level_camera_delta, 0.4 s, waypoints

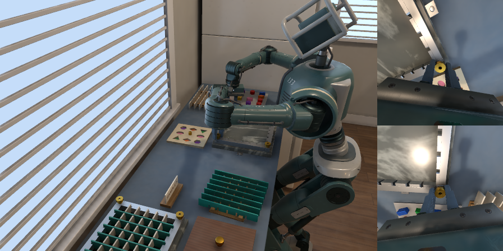R 206 743 1438, 0 100 0, -100 0 3, 23. L 118 743 1175, 0 100 0, -84 0 -54, 24. Base. Camera 799, -1 51 86, 100 1 0

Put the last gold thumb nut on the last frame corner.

R500499501500500500488 L499499500500501500487 B500500500
